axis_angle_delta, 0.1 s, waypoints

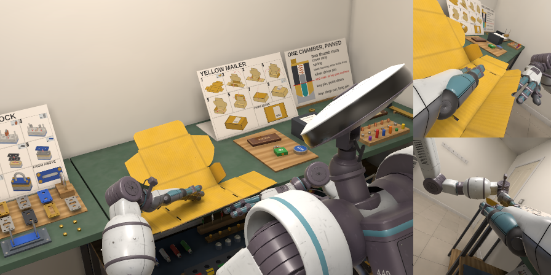R 568 -54 837, 11 47 -88, 19 86 48, 34, tips 73 128 92, 38 177 119, 7 188 128. L 631 144 904, -56 -50 -66, -73 67 11, 36, tips 73 -128 91, 37 -177 119, 9 -191 123. Base. Camera -561 690 1849, 80 -40 -45, -47 -88 -5

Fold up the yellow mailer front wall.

right position: 3.4 -0.9 3.9; rotation: -0.96 0.25 0.08 10.0; gripper: 3.4; thumb: 0.0 0.0 0.0; index: 0.0 0.0 0.1; middle: -0.2 0.2 -0.3
left position: -0.1 0.1 -0.9; rotation: 0.52 0.85 0.04 4.5; gripper: 2.1; thumb: 0.1 0.0 0.0; index: 0.0 0.0 0.0; middle: -1.8 1.0 0.9
base: 0.1 0.0 0.0
